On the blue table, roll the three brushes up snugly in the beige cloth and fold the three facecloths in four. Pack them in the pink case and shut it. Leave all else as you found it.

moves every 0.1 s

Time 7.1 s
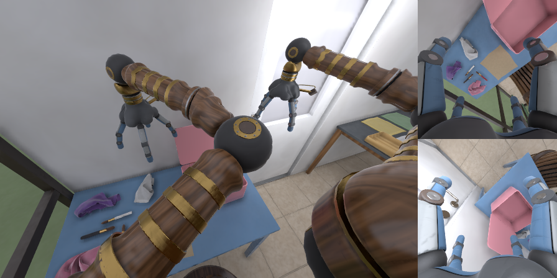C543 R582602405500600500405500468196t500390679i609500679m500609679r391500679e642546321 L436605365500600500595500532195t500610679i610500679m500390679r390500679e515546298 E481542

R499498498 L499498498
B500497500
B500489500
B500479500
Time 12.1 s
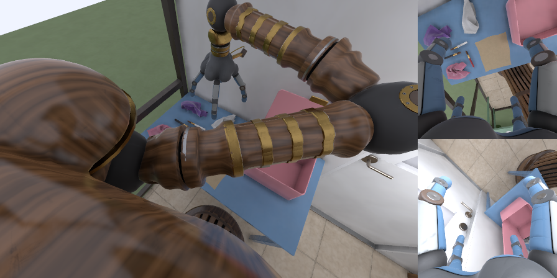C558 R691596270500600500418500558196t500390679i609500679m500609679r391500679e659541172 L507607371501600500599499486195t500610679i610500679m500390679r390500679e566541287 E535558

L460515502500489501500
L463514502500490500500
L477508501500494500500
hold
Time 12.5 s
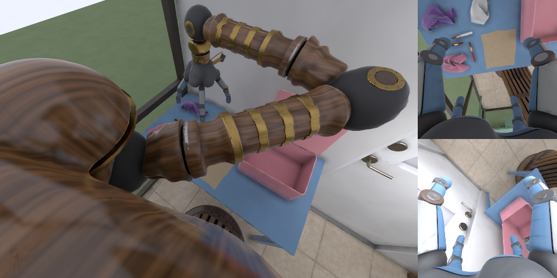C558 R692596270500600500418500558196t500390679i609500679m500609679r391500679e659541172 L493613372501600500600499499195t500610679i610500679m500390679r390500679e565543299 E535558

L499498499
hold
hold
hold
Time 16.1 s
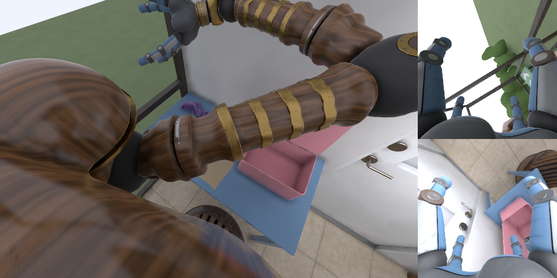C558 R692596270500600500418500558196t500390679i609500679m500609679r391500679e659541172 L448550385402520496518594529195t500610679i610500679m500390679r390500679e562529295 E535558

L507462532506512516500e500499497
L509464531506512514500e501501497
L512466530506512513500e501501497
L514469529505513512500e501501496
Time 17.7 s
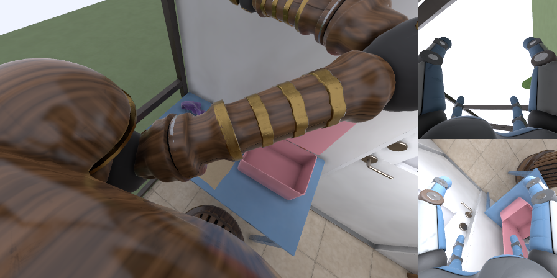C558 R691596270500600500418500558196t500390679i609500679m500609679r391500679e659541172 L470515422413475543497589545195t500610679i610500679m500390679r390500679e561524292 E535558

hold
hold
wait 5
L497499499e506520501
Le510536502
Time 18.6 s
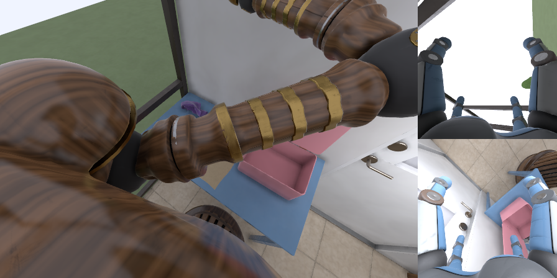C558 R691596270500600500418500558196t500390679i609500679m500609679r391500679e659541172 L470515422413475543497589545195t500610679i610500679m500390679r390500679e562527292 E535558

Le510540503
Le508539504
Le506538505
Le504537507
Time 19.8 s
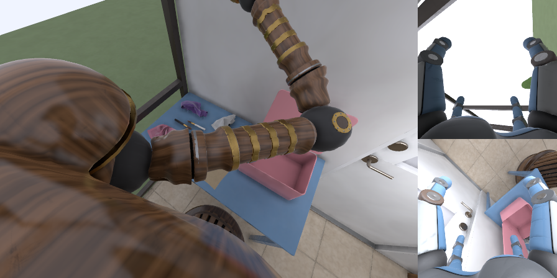C558 R691596270500600500418500558196t500390679i609500679m500609679r391500679e659540172 L470515422413475543497589545195t500610679i610500679m500390679r390500679e565569301 E535558

Le493534511
Le492532511
Le491532512
Le489533513
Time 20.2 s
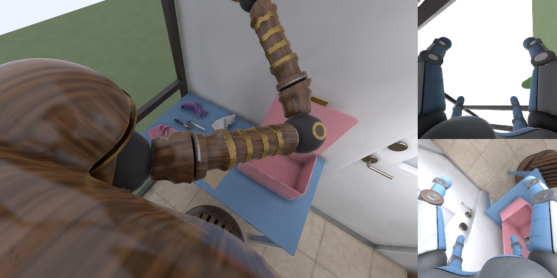C558 R691596270500600500418500558196t500390679i609500679m500609679r391500679e659540172 L470515422413476543497589545195t500610679i610500679m500390679r390500679e562581306 E535558

Le487533515
Le486533515
Le484533516
Le482532517
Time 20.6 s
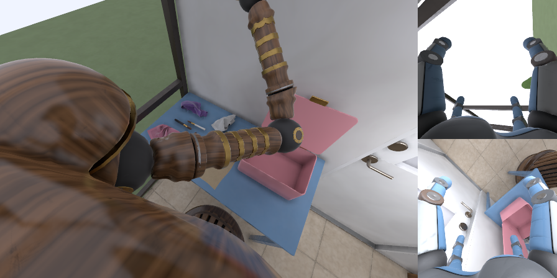C558 R691596270500600500418500558196t500390679i609500679m500609679r391500679e659540171 L470515422413476543497589545195t500610679i610500679m500390679r390500679e556594313 E535558

L497498499e480532518
Le478532519
Le476530521
Le474529522
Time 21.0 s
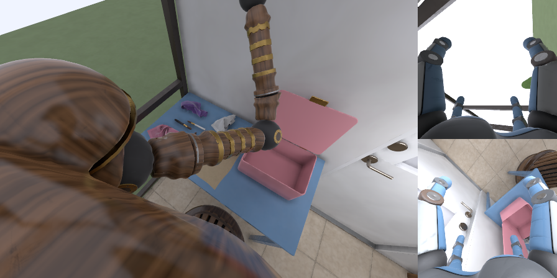C558 R691596270500600500418500558196t500390679i609500679m500609679r391500679e659541171 L470515421413476543498589545195t500610679i610500679m500390679r390500679e547606321 E535558

Le473527521
Le472525521
Le471523522
Le471521521
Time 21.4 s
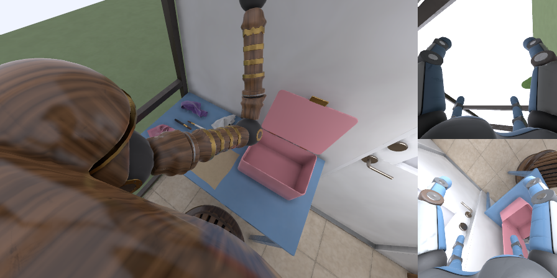C558 R692596270500600500418500558196t500390679i609500679m500609679r391500679e659541171 L470515421413476543497589545195t500610679i610500679m500390679r390500679e536615331 E535558

hold
hold
hold
hold
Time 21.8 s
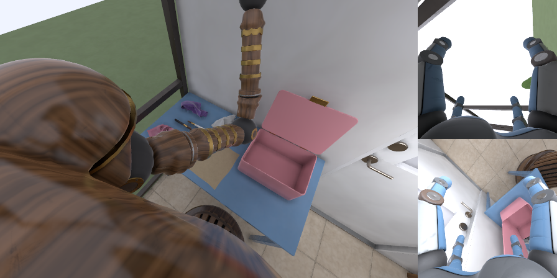C558 R692596270500600500418500558196t500390679i609500679m500609679r391500679e659541171 L470515421413475543497589545195t500610679i610500679m500390679r390500679e532618334 E535558

hold
hold
hold
L498497500500501501500e495505501
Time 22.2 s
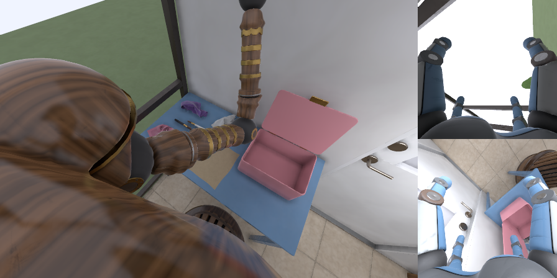C558 R692596270500600500418500558196t500390679i609500679m500609679r391500679e659541171 L470515421413475543497589545195t500610679i610500679m500390679r390500679e532618334 E535558

L499494499500501503500e493507502
L499492498501500503500e494506502
L499490497501500504500e494506502
L500489497501500506500e492507502
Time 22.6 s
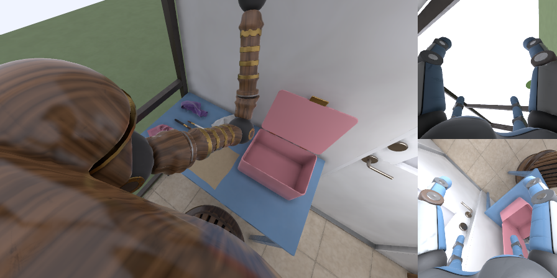C558 R692596270500600500418500558196t500390679i609500679m500609679r391500679e659541171 L471511421415470544492588546195t500610679i610500679m500390679r390500679e530619335 E535558

L500487497501500507500e490509503
L501485496501501508500e489509504
L503484495501501509500e488510503
L504483495501500510500e486510504
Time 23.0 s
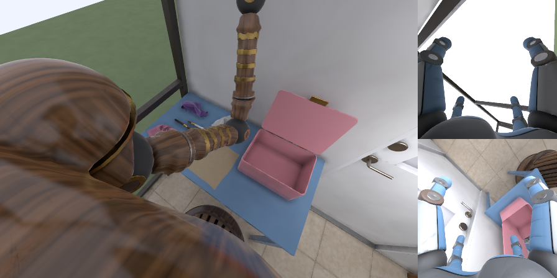C558 R692596270500600500418500558196t500390679i609500679m500609679r391500679e659541171 L473504419420459544481586547195t500610679i610500679m500390679r390500679e526622337 E535558

L505482494501500511500e485511505
L506482494501500511500e484513505
L507481493502500512500e482513505
L509481492502500513500e481513504
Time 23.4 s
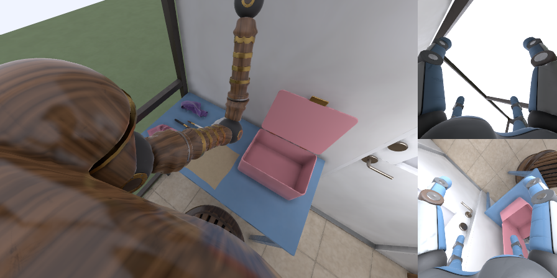C558 R692596270500600500418500558196t500390679i609500679m500609679r391500679e659541171 L477496416429445543467581549195t500610679i610500679m500390679r390500679e520626340 E535558

L510482491502499514500e480514504
L509482491502499514500e479514505
L509483492502499514500e478513506
L509484491503499514500e477512506
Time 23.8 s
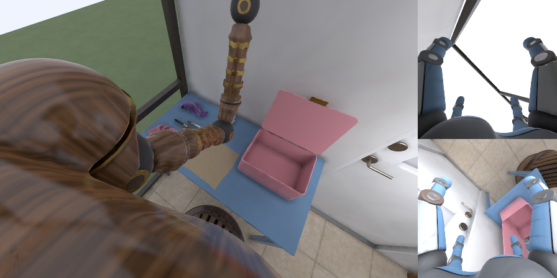C558 R692596270500600500418500558196t500390679i609500679m500609679r391500679e659541171 L483488412441430540450571550195t500610679i610500679m500390679r390500679e512630342 E535558

L507485491504498514500e477512506
L505486492504498513500e476510507
L503486493504498512500e475508508
L501486494504498512500e475507509
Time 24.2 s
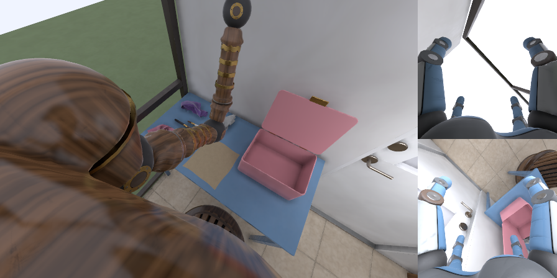C558 R692596270500600500418500558196t500390679i609500679m500609679r391500679e659541171 L487482409454418534436557552195t500610679i610500679m500390679r390500679e503633346 E535558

L499487495504499511500e475506509
L496487496504499510500e474505510
L494487496504498510500e473504510
L492488497504498510500e473503510
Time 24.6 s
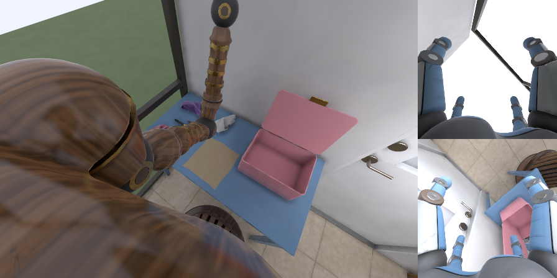C558 R692596270500600500418500558196t500390679i609500679m500609679r391500679e659541171 L487477407467410528427544553195t500610679i610500679m500390679r390500679e494635350 E535558

L492488497504498510500e472503510
L491488498504498510500e471502510
L491489498504499510500e470502510
L491490499503499510500e468502509
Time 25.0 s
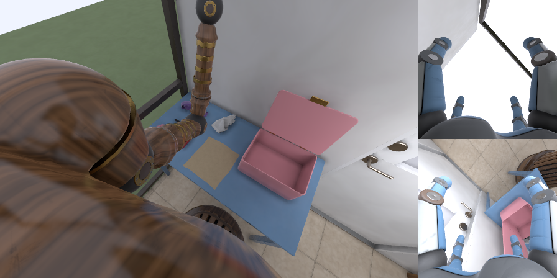C558 R692596270500600500418500558196t500390679i609500679m500609679r391500679e659541171 L485473406478405523421531554195t500610679i610500679m500390679r390500679e483634355 E535558

L491492500502498511500e467502508
L492493500502498511500e466501506
L492495501501498511500e466501505
L492496502500498511500e464501505
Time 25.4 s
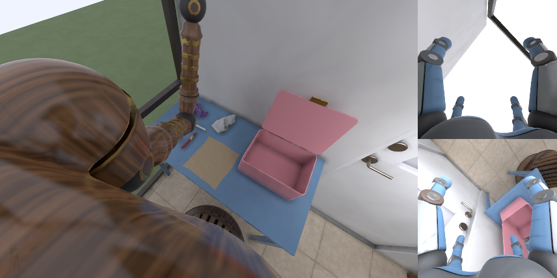C558 R692596270500600500418500558196t500390679i609500679m500609679r391500679e659541171 L483470407495402520416515551195t500610679i610500679m500390679r390500679e471634358 E535558

L492497503500498511500e463501504
L492498503499498512500e463500502
L491500504498499512500e462500501
L491501504498500511500e461500500
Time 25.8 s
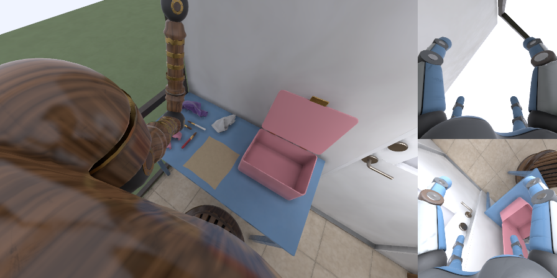C558 R692596270500600500418500558196t500390679i609500679m500609679r391500679e660541171 L481470409510403521413502550195t500610679i610500679m500390679r390500679e457634359 E535558

L491501504497500510500
L492501504496502510500
L493501504496505510500
L492501502495507509500
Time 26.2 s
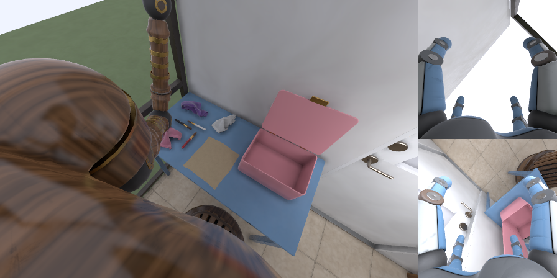C558 R692596270500600500418500558196t500390679i609500679m500609679r391500679e660541171 L479472412526407526416491554195t500610679i610500679m500390679r390500679e442633360 E535558

L491501501494509508500
L494500499493511508500e460491496
L495500498492513507500e460490495
L496501496491515506500e461489494
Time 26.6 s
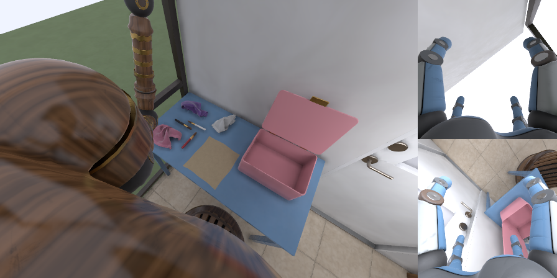C558 R692596270500600500418500558196t500390679i609500679m500609679r391500679e660541171 L477474412541414530429490570195t500610679i610500679m500390679r390500679e427629358 E535558

L498502496490515507500e461488493
L501505496488515508500e462488492
L506510497486516508500e463488491
L513518500484515510500e465488489
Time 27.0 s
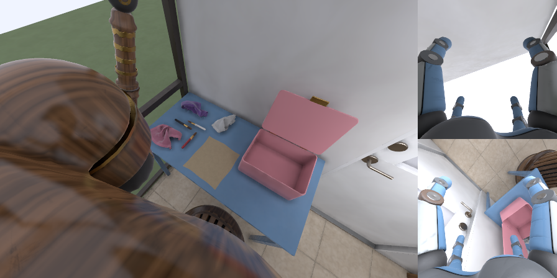C558 R692596270500600500418500558196t500390679i609500679m500609679r391500679e660541171 L480478412558426534448499586195t500610679i610500679m500390679r390500679e411624355 E535558

L523530504482514514500e467488488
L535548509479512519500e470488488
L544566513477510523500e474489489
L547580515477507526500e479491491
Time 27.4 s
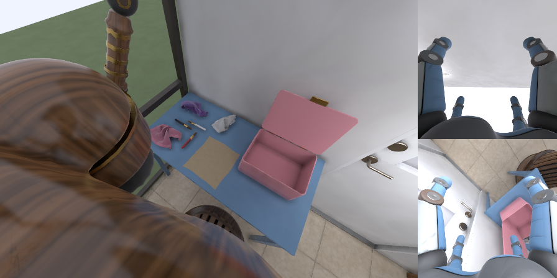C558 R692596270500600500418500558196t500390679i609500679m500609679r391500679e660541172 L495500416578453540461514591195t500610679i610500679m500390679r390500679e398619350 E535558

L544588513478504527500e483492493
L537593510480502527500e486492494
L529594506481502527500e489492496
L520593502482501527500e490492497
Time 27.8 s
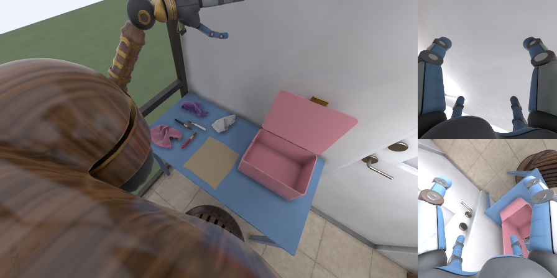C558 R692596270500600500418500558196t500390679i609500679m500609679r391500679e660541171 L513548421590505544457527586195t500610679i610500679m500390679r390500679e392617347 E535558

L511592498482500527500e490492497
L503589494483500526500e491492498
L496585491484499525500e491492498
L490580488484498524500e492492499
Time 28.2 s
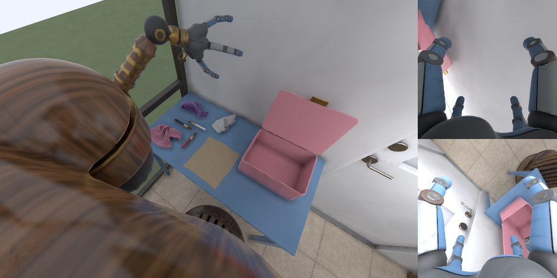C558 R692596270500600500418500558196t500390679i609500679m500609679r391500679e660541171 L515584419582542539447529579195t500610679i610500679m500390679r390500679e388616344 E535558

L484575486485498523500e492493498
L479570483486498522500
L476564482487498521500
L474558481488498520500
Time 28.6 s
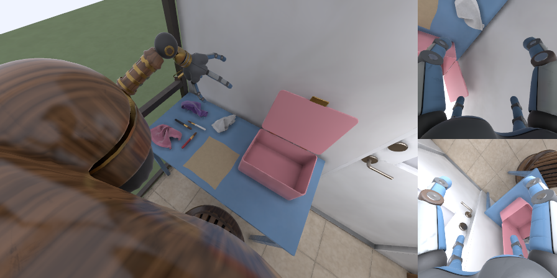C558 R692596270500600500418500558196t500390679i609500679m500609679r391500679e660541172 L504621411559575528434526571195t500610679i610500679m500390679r390500679e384614341 E535558

L472552481488498519500
L470546480489497518500
L470541480490497517500
L471537480491498516500
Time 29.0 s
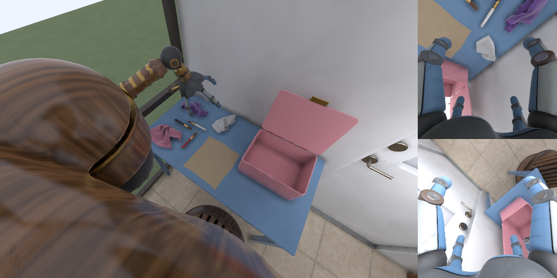C558 R692596270500600500418500558196t500390679i609500679m500609679r391500679e660541172 L490643402537591517425518564195t500610679i610500679m500390679r390500679e381612339 E535558

L472532481492498515500e499498500
L473527482493498514500e500499500
L475523482493498513500e499498501
L477519484494498512500e499498501
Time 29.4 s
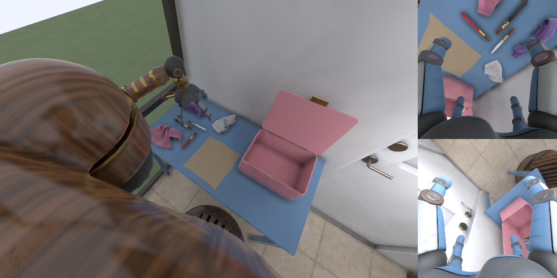C558 R692596270500600500418500558196t500390679i609500679m500609679r391500679e660541172 L478655394517598508421509560195t500610679i610500679m500390679r390500679e379611337 E535558

L478516486495499510500e499499500
L481513487496499509500e499499500
L484511489496499508500e500500501
L486507491497499506500
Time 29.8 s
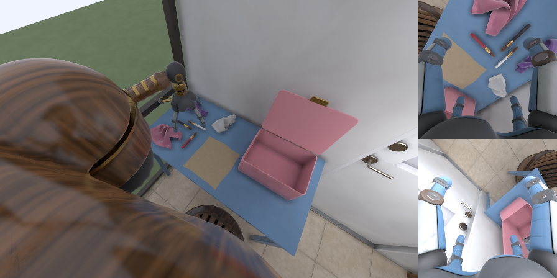C558 R692596270500600500418500558196t500390679i609500679m500609679r391500679e660541172 L470662389505600502419503558195t500610679i610500679m500390679r390500679e377611337 E535558

L489506492497499505500
L492504494498499504500
L495502496
L497500498
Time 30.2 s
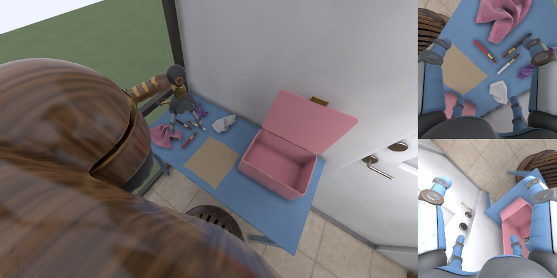C558 R692596270500600500418500558196t500390679i609500679m500609679r391500679e660541172 L467664387500600500418500557195t500610679i610500679m500390679r390500679e377610336 E535558

hold
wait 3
L500498499
L501498499
hold
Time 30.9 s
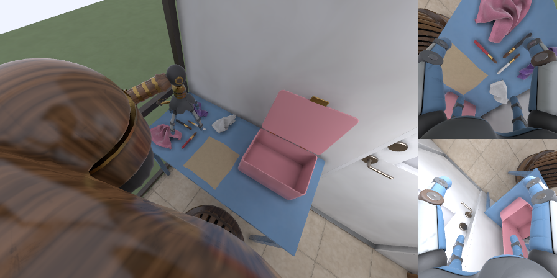C558 R692596270500600500418500558196t500390679i609500679m500609679r391500679e660541172 L467663387500600500418500557195t500610679i610500679m500390679r390500679e377610336 E535558

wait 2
Li502500499r498500499
Li512500495r488500495
Li521500490r479500490
Li525500486r475500486
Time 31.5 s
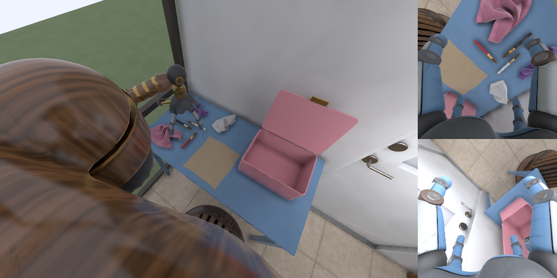C558 R692596270500600500418500558196t500390679i609500679m500609679r391500679e660541172 L467663387500600500418500557195t500610679i621500674m500390679r379500674e377610336 E535558

Li518500489r482500489
Li514500490r486500490
Li510500492r490500492
hold
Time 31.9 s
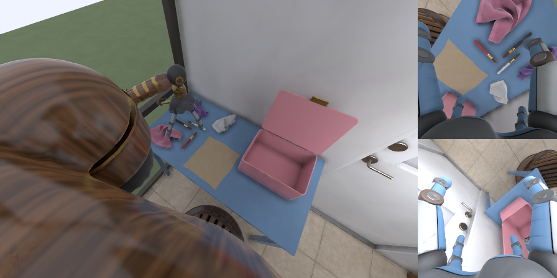C558 R692596270500600500418500558196t500390679i609500679m500609679r391500679e660541172 L467663387500600500418500557195t500610679i643500660m500390679r357500660e377610336 E535558

hold
L501501503500496500500t500495500m500506500e501494506
L502505507500492500500t500489500m500511500e500486511
L502506508500490500500t500489500m500512500e500483513
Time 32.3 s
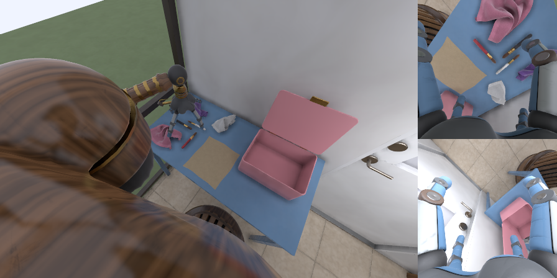C558 R692596270500600500418500558196t500390679i609500679m500609679r391500679e660541172 L468665388500600500415500552187t500604679i646500658m500397679r354500658e377607339 E535558

L502505508500490500500t500491500m500511500e501484512
L502505508500490500500t500494500m500511500e503493509
L502505507500490500500t500495500m500511500
L502506507500490500500t500494500m500511500
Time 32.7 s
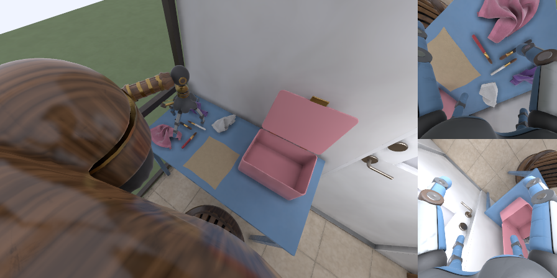C558 R692596270500600500418500558196t500390679i609500679m500609679r391500679e660541172 L469668392500600500408500538162t500593679i646500658m500411679r354500658e378603342 E535558

L502505508500490500500t500493500m500511500
L503506508500490499500t500492500m500511500
L503506508501491499500t500492500m500511500
L502505508501491500500t500492500m500512500
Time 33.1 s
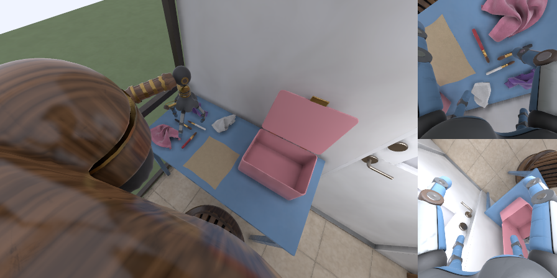C558 R692596270500600500418500558196t500390679i609500679m500609679r391500679e660541172 L470671396500600499403500524139t500583679i646500658m500425679r354500658e380607343 E535558

L502505507500490500500t500492500m500512500
L502506507500490500500t500492500m500512500
L502506508501490500500t500492500m500512500
L503505508501490500500t500492500m500512500
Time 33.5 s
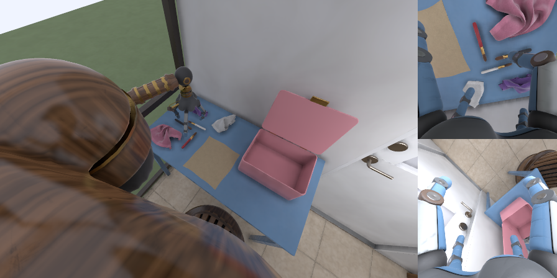C558 R692596270500600500418500558196t500390679i609500679m500609679r391500679e660541172 L472674400500600500400500508114t500573679i646500658m500440679r354500658e383610344 E535558

L503505508500490500500t500489500m500512500
L503506508500491500500t500488499m500513497
L502506508500491500500t500488499m500513492
L502505508501490500500t500488500m500511490
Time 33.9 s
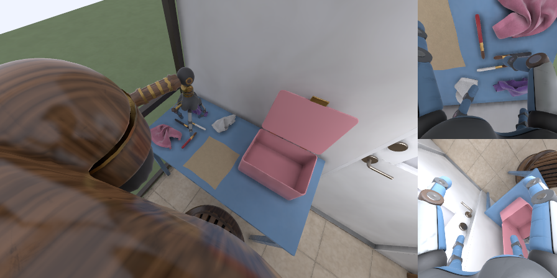C558 R692596270500600500418500558196t500390679i609500679m500609679r391500679e660541171 L473677403500600499400500494083t500558679i646500658m500456676r354500658e387613345 E535558

L502505508501490500500t500489500m500511487
L503506507500490500500t500489497m500512491
L502506507500490500500t500488491m500511495
L502505508501490500500t500490490m500510499
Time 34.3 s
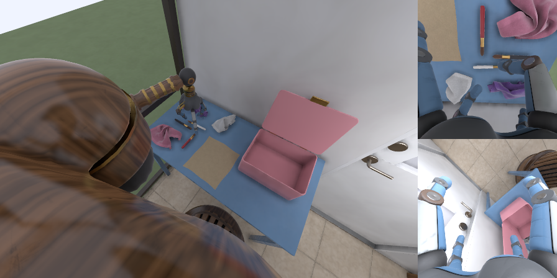C558 R692596270500600500418500558196t500390679i609500679m500609679r391500679e660541171 L474681407500600499402500478053t500543675i646500658m500471663r354500658e390616346 E535558

L503505508501490500500t500489488m500505499
L503506508500490500500t500489493m500503500e509504505
L502506508500491500500t500491496
L502505508501491500500t500494499
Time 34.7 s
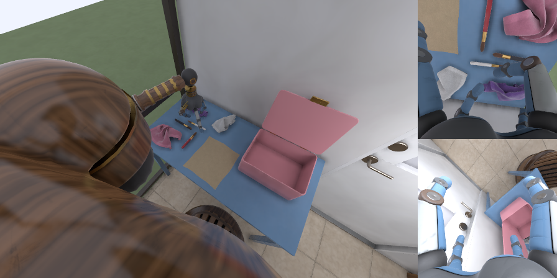C558 R692596270500600500418500558196t500390679i609500679m500609679r391500679e660541171 L476684411500600499407500463033t500529664i646500658m500476663r354500658e393618348 E535558

L502505507501490500500t500496499
L502506507500490500500t500499500
L503506507500490500500t500497500
L502506507500490500500
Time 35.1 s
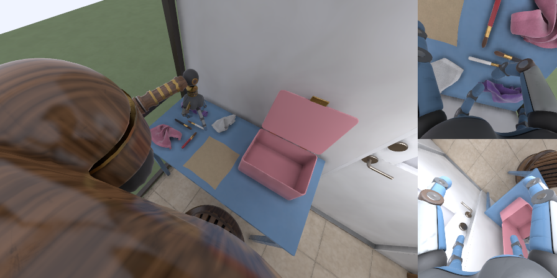C558 R692596270500600500418500558196t500390679i609500679m500609679r391500679e660541171 L477687415500600499414499449029t500525663i646500658m500476663r354500658e397621348 E535558

L502507506501490500500
L500510503501490500500
L500512500500491500500
L499513500500491500500
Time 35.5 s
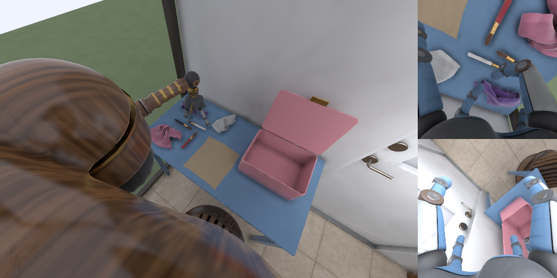C558 R692596270500600500418500558196t500390679i609500679m500609679r391500679e660541171 L478692416500600499423499437027t500523663i646500658m500476663r354500658e400625348 E535558

L499514499501490500500
L499514499501490500500
L499513499500490500500e506508496
L499513499500490500500e506507497
